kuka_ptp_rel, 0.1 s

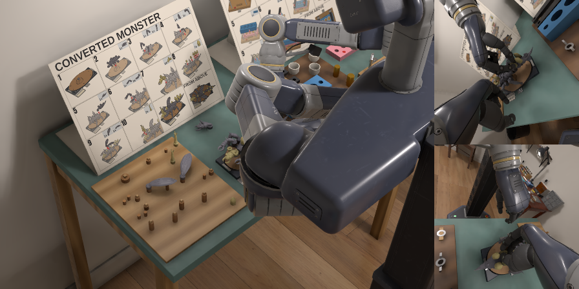R joints 41 64 -89 70 101 -92 -106, 430 -164 78, 1 1 -100, -71 71 0, 1, tips 15 39 123, 23 55 125, 5 55 124, -10 42 56, -22 42 51. L joints -40 76 -111 64 63 -107 119, 319 -118 71, -4 40 -92, -95 -29 -8, 14, tips 15 -27 125, 15 -67 126, 7 -44 74, -10 -40 66, -21 -39 60. Torso joints 648. Base. Camera -402 787 1345, 50 -46 -73, -66 -75 1

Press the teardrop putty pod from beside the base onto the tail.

R: GRIP(0.0)
L: GRIP(13.6)
